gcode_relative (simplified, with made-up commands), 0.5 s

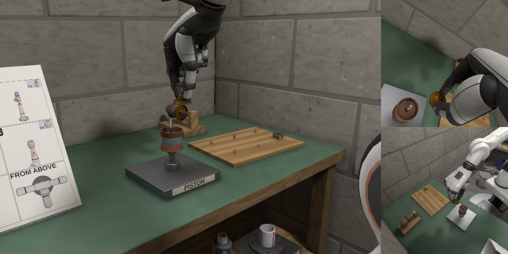R 641 39 954, 1 0 -100, 99 14 1, 6, tips 22 48 176, 22 86 178, 10 64 89, -14 60 80, -31 60 72. Base. Camera -91 280 1095, 90 -32 -28, -34 -94 -1

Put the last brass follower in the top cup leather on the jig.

G91 G1 X-33.0 Y35.3 Z-10.5 A0.0 B0.0 C0.0 S0.0
